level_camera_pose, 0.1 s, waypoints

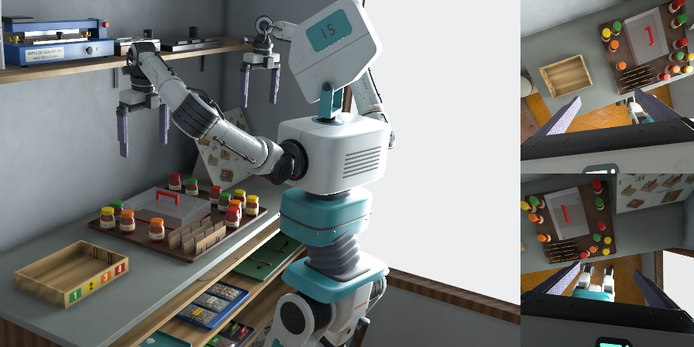R 24 401 1896, 0 100 0, 72 0 69, 128. L -289 463 1487, 0 99 12, 62 -9 78, 128. Base. Camera 1679, 3 33 94, 100 -8 0
R506600724500600500572500569128 L428616622500599512562491578128 B500500500

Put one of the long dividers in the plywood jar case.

L428628616501599513563489577128
